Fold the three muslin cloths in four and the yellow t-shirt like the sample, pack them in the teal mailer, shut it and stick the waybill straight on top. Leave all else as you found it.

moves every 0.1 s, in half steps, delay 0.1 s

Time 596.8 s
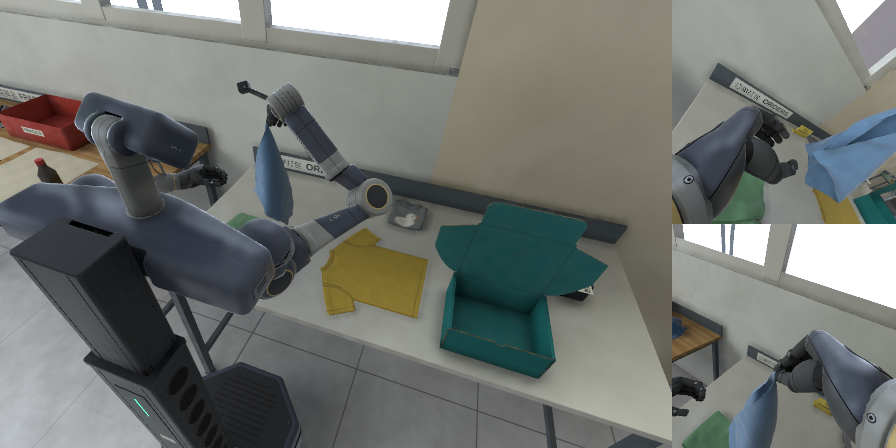C541 R456611491464585537515466593000t514542625i522552626m504548625r488547621l472549610e525627419 L405672501597517481481500402036t515479624i521428625m504428625r488427622l473425609e333703419

hold
hold
hold
hold
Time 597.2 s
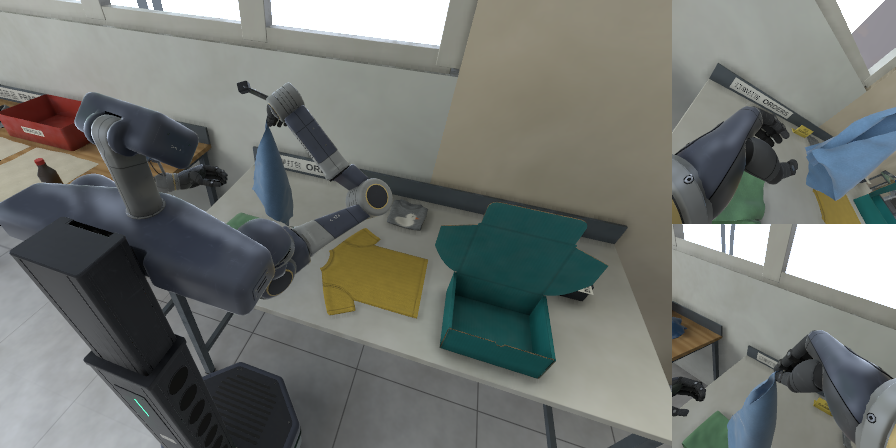C541 R456611491464585537515466593000t514542625i522552626m504548625r488547621l472549610e525627419 L405672501597517481481500402036t515479624i521428625m504428625r488427622l473425609e333703419

hold
hold
hold
hold
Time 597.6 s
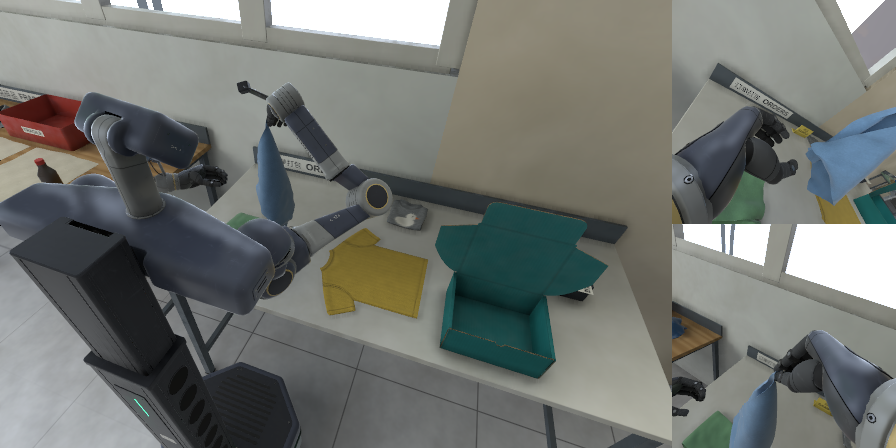C541 R456611491464585537515466593000t514542625i522552626m504548625r488547621l472549610e525627419 L405672501597517481481500402036t515479624i521428625m504428625r488427622l473425609e333703419

hold
hold
hold
hold
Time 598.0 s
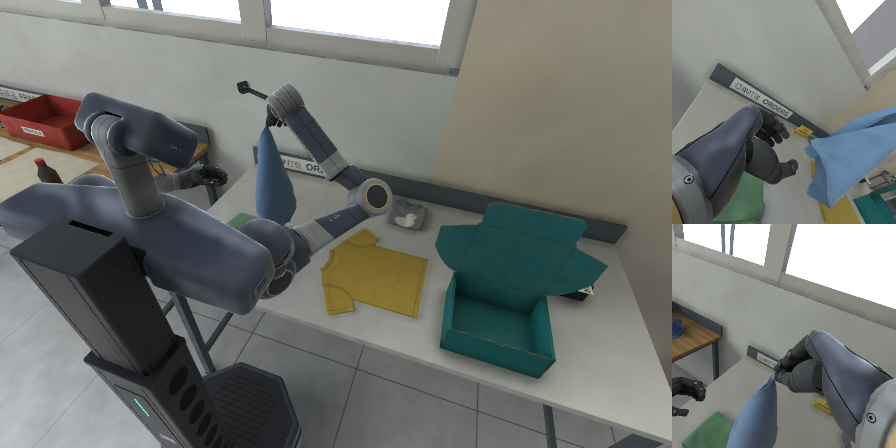C541 R456611491464585537515466593000t514542625i522552626m504548625r488547621l472549610e525627419 L405672501597517481481500402036t515479624i521428625m504428625r488427622l473425609e333703419

hold
hold
hold
hold
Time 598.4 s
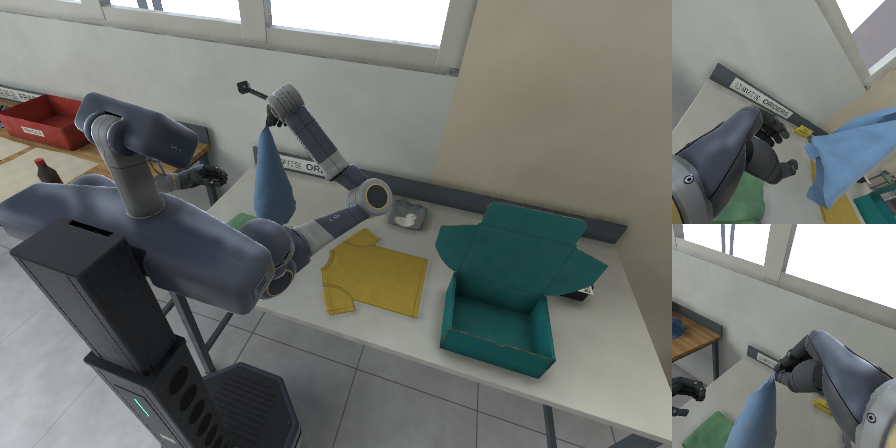C541 R456611491464585537515466593000t514542625i522552626m504548625r488547621l472549610e525627419 L405672501597517481481500402036t515479624i521428625m504428625r488427622l473425609e333703419

hold
hold
hold
hold
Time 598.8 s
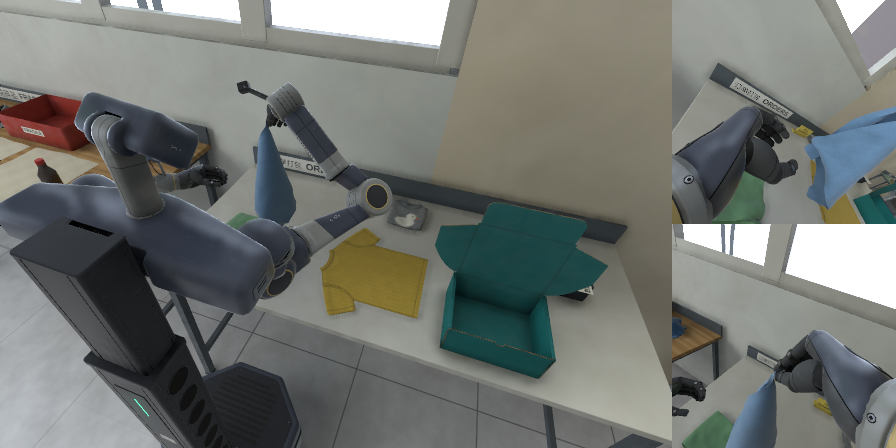C541 R456611491464585537515466593000t514542625i522552626m504548625r488547621l472549610e525627419 L405672501597517481481500402036t515479624i521428625m504428625r488427622l473425609e333703419

hold
hold
hold
hold
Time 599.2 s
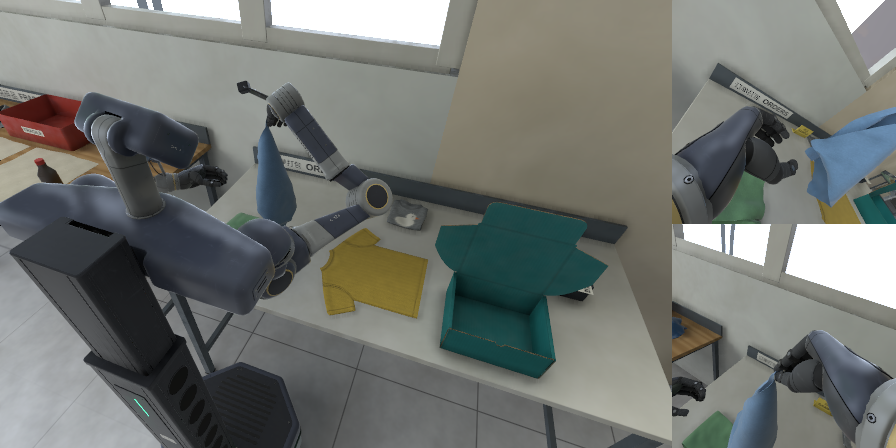C541 R456611491464585537515466593000t514542625i522552626m504548625r488547621l472549610e525627419 L405672501597517481481500402036t515479624i521428625m504428625r488427622l473425609e333703419

hold
hold
hold
hold
